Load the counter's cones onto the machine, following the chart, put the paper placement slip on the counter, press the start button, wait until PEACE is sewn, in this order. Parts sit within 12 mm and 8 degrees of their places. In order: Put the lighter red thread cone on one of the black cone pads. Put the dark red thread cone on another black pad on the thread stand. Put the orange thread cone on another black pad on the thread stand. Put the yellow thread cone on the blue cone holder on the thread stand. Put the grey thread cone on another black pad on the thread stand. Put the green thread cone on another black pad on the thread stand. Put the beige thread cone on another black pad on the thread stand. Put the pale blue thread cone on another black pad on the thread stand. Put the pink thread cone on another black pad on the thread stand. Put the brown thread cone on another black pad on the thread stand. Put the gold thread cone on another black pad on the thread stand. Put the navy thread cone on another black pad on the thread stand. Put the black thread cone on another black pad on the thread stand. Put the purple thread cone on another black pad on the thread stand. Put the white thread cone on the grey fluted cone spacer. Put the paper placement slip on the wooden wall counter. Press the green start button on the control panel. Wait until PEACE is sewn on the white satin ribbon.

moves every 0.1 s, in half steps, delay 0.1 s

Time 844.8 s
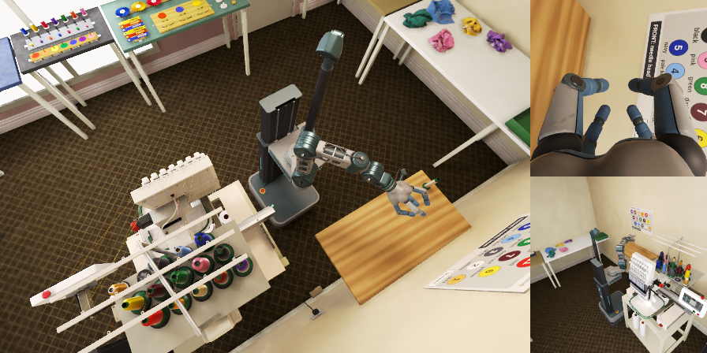C568 R665762319582534454485435426051t500465657i535500657m500535657r465500658e544737379

R602550572497480495500
R598550574497480495500
R596550574495480496500
R596552574496482493500
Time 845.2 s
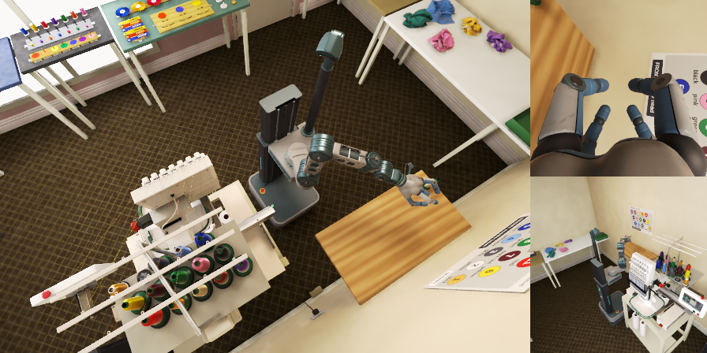C568 R687772335589530466494434426051t500465657i535500657m500535657r465500658e559736376

R594552578496482493500
R593552581495482491500
R589552583497482490500
R586552580497484490500e590526508
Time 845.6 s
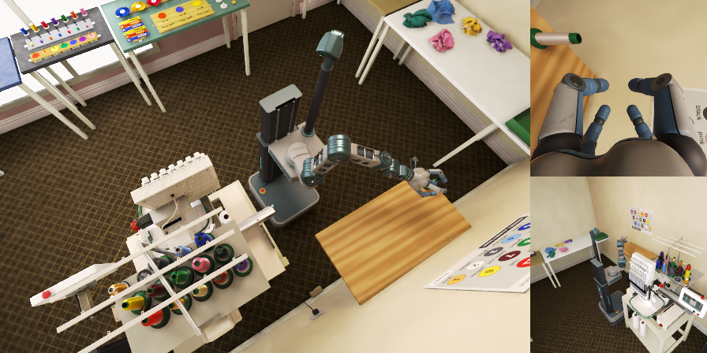C568 R707783352594524477500432427051t500465657i535500657m500535657r465500658e577738376

R575546572498486492500
R559540559498488492500
R544528543499492494500
R530520528498494496500
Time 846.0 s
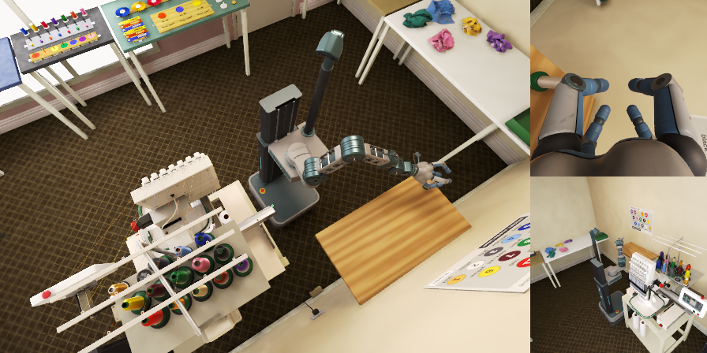C568 R722792366597519486503431428051t500465657i535500657m500535657r465500658e595743378

R513508512
hold
hold
R498510501502500499500
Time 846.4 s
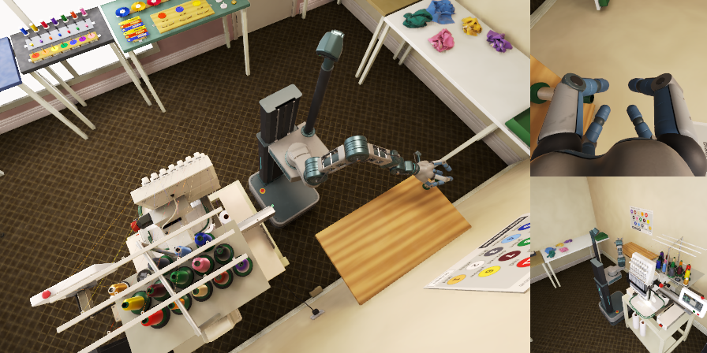C568 R724794369598517488503430429051t500465657i535500657m500535657r465500658e599745379

R498522501
R498532501
R497534499
R497534499
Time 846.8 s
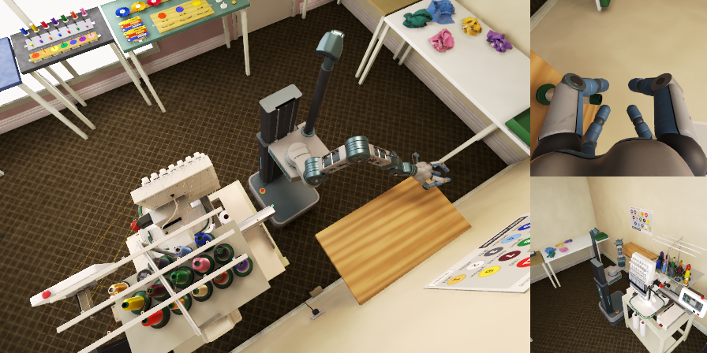C568 R724799369598517488503431428051t500465657i535500657m500535657r465500658e601746379

R498530501
R500522500
R500514500
R500506500
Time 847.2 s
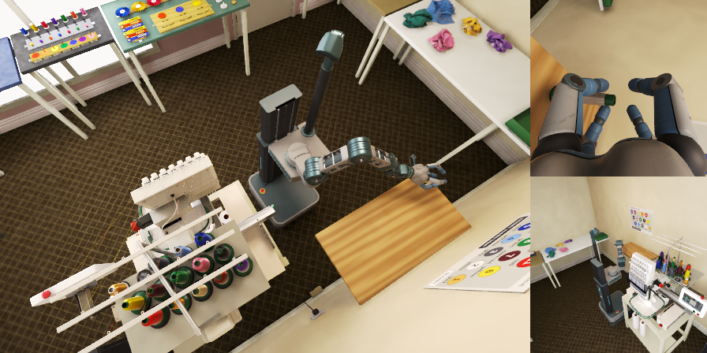C568 R724804369598517488503431428051t500465657i535500657m500535657r465500658e604748379

hold
hold
Rt500505500i494500500m500494500r506500500
Rt500511500i488500500m500488500r512500500
Rt500511500i488500500m500488500r513500500
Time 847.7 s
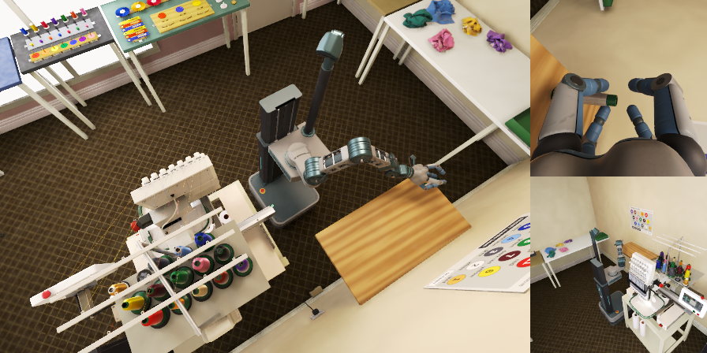C568 R724805369598517488503431428051t500465657i535500657m500535657r465500658e604749380

Rt500511500i488500500m500488500r513500500
Rt500500499i498500499m500499499r503500499
Rt500503497i495500497m500496497r508500495
Rt500507495i492500494m500492494r514500491
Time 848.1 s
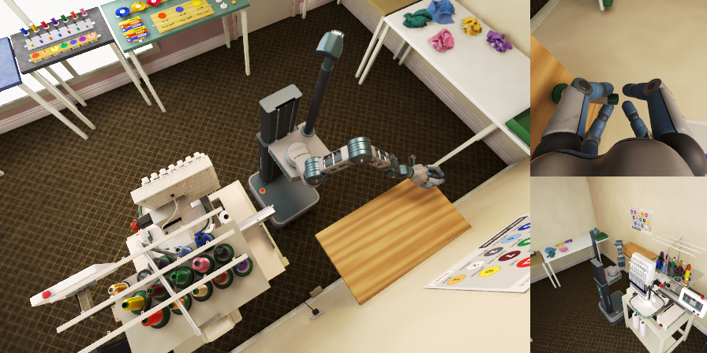C568 R724805369598517488503431428028t500475658i522500658m500522657r474500660e604749379

Rt500509496i489500494m500489494r515500492
Ri492500496r513500494
Rm500496498
Ri499500500m500499500
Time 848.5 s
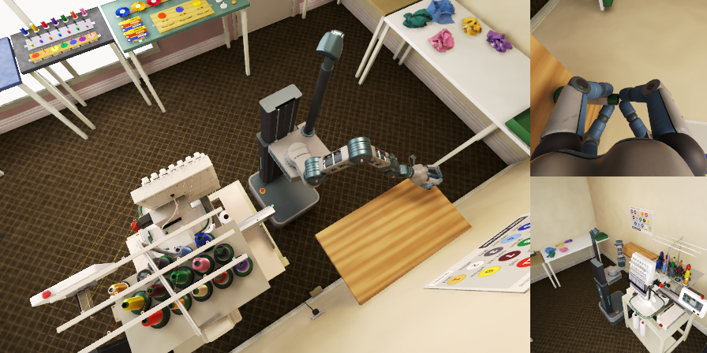C568 R724805369598517488503431428020t500475656i513500652m500513652r477500656e604749379

hold
hold
R500492500
R500482500
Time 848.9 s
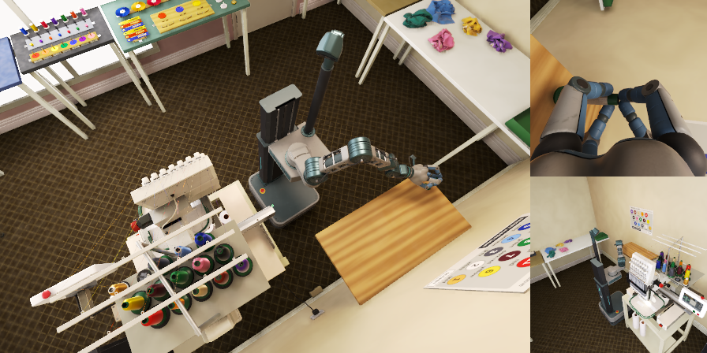C568 R724805369598517488503431428019t500475656i513500652m500513652r477500656e604749379

R500468500
R500456500
R500442500
R499428498
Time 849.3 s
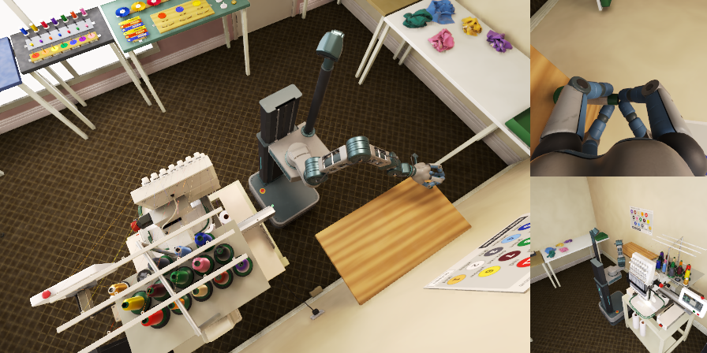C568 R724799369598517488503431428019t500475656i513500652m500513652r477500656e601747379

R499416498r512499495
R498414501r512499495
R500418500r512499495
R500426500r512498495
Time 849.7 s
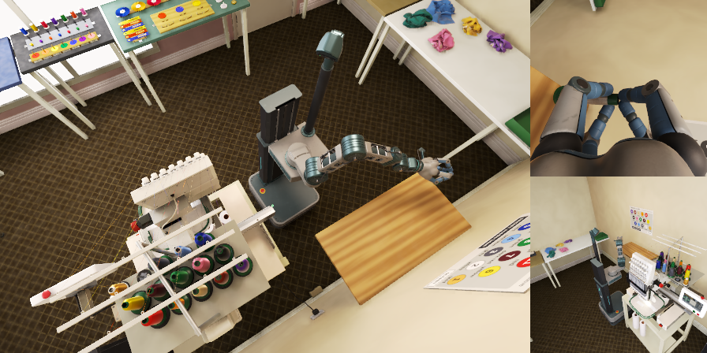C568 R724782369598517488503431428019t500475656i513500652m500513652r476500657e594742379

R500442500r512498495
R500460500r512498495
R499480498r512498495
Rr512498495
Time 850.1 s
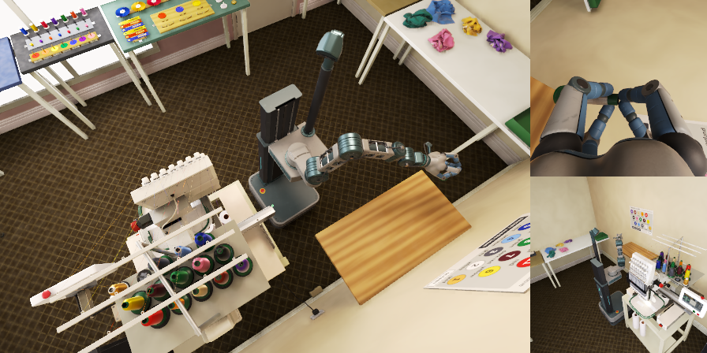C568 R724770369598517488503431428019t500475656i513500652m500513652r476500657e591741380

R500500500r512498495
Rr512498495
Rr512498495
R493496495r512498495
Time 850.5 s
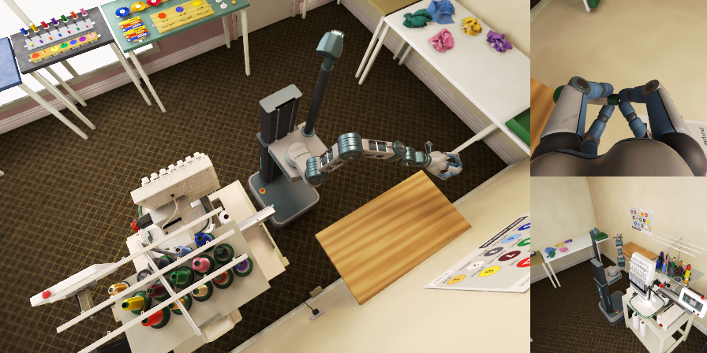C568 R724769369598517488503431428019t500475656i513500652m500513652r476500657e591740380

R483492484501502502500r512498495
R465486466501504502500r512498495
R448480450501506502500r512498495
R432470436500506504500r512498495
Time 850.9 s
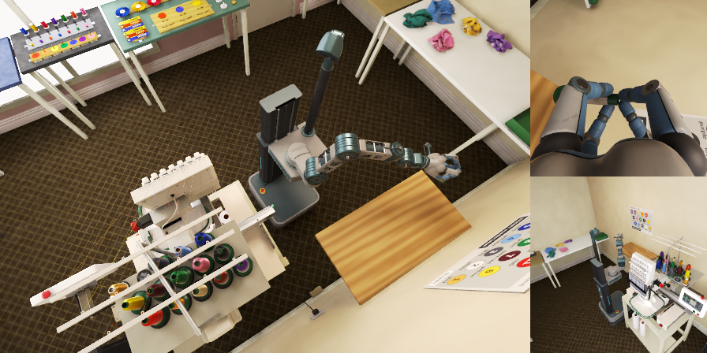C568 R719767364597518486502431428019t500475656i513500652m500513652r476500657e587740379

R418466423500508504500r512497495
R411464413501512502500r512497495
R407464410501514502500r512497495
R405464411499514503500r512497495
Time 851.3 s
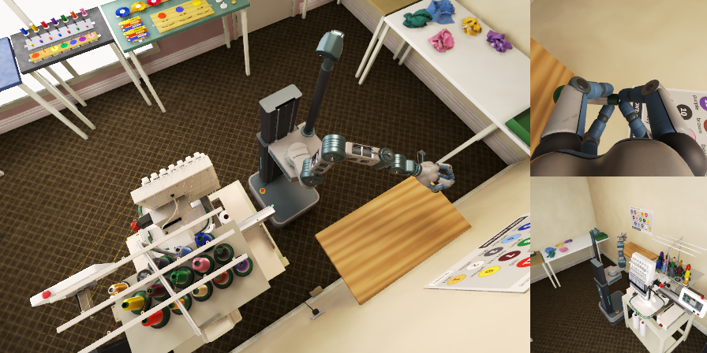C568 R701760348596520479498431427019t500475656i513500652m500513652r476500657e571737376

R404464412499516503500r512497495
R402464413501518502500r512497495
R400466418501518502500r512497495e430500504
R398466419500518500500r512497495
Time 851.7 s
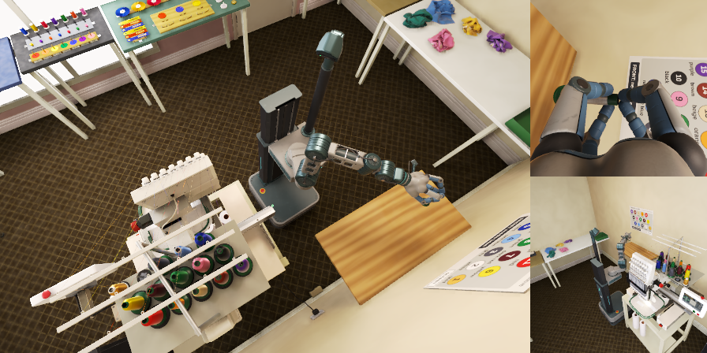C568 R681753329592521468491431428019t500475656i513500652m500513652r476500657e555736376

R397466420500518500500r512497495
R397468425500520500500r512497495
R396468427499520498500r512497495
R393468427499522498500r512497495
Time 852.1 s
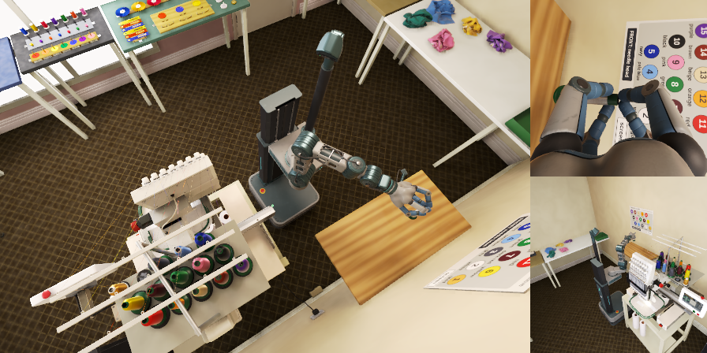C568 R659746312587521455481431430019t500475656i513500652m500513652r476500657e542737379

R391470427500522500500r512497495
R390470430499524498500r512497495
R388470434499524498500r512496495
R387472436499524498500r512496495
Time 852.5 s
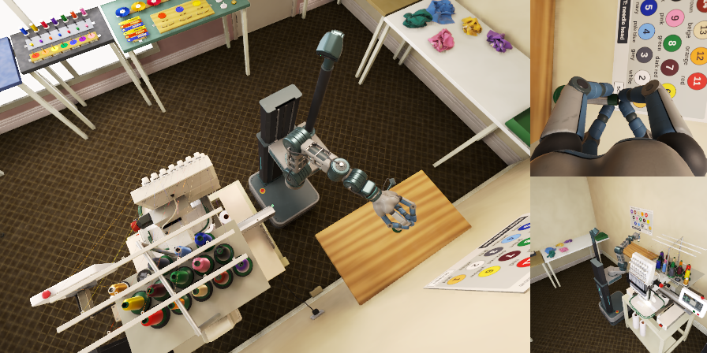C568 R635740297579519441469431435019t500475656i513500652m500513652r476500657e534737384

R388472438497526499500r512496495e473500518
R395474444497524499500r512496495
R406478452499522498500r512496495
R425482462499518498500r512496495
